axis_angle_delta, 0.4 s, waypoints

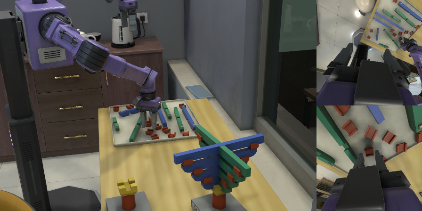R 369 -376 49, 0 0 -100, 72 -70 -1, 35. L 421 -54 402, 0 0 -100, 0 -100 0, 94. Base. Camera -190 -1789 772, 36 85 -39, 91 -41 -4

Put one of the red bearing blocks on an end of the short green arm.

right position: 0.0 0.0 -2.7; rotation: -0.29 -0.95 0.06 0.5
left position: 0.0 0.0 0.0
base: 0.0 0.0 0.0
